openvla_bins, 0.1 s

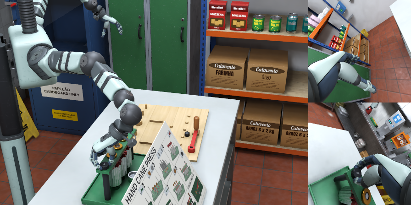R -164 206 1442, 2 89 46, -100 6 -7, 19, tips 3 22 103, 22 51 105, 7 56 105, -8 35 48. L -225 -364 2339, 2 88 47, -93 19 -31, 81, tips 13 10 103, 18 -89 104, 3 -89 105, -11 -90 102. Base. Camera 1013, -3 -88 -47

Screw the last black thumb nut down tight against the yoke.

128 128 128 128 128 128 14 129 128 128 128 128 128 127 127 127 128 129 127 128 128 128 128 128 128 255 128 128 128 128 128 128 128 128 128 128 128 128 128 128 128
